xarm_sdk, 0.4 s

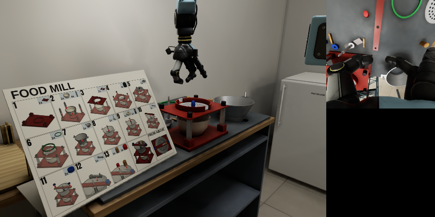R 641 -299 179, -1 -4 -100, -20 -98 4, 30, tips 0 -31 157, 30 122 160, 0 22 160, -30 125 157. Base. Camera 175 722 393, 47 -83 -29, -87 -50 0
arm.set_servo_cartesian([640.9, -299.5, 179.2, 177.5, 0.2, -11.5])
arm.set_gripper_position(166)
arm.move_thumb(0.0, -31.2, 157.2)
arm.move_index(30.3, 121.5, 159.9)
arm.move_middle(0.0, 22.0, 160.4)
arm.move_ring(-30.3, 124.9, 156.7)
base.move(0.0, 0.0, 0.0)

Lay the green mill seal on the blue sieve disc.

arm.set_servo_cartesian([658.4, -327.3, 173.7, 177.2, -0.1, -23.2])
arm.set_gripper_position(121)
arm.move_thumb(0.0, -25.2, 156.7)
arm.move_index(30.3, 123.5, 157.9)
arm.move_middle(0.0, 16.7, 158.3)
arm.move_ring(-30.3, 122.9, 158.7)
